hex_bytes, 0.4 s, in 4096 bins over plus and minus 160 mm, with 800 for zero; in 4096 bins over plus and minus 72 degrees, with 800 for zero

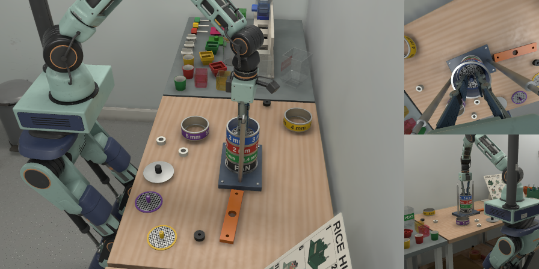R 104 769 963, 0 100 0, -24 0 -97, 24. Base. Camera 934, -1 64 77, 100 2 0

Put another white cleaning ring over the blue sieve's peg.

7D0806641800800800D3F800800800
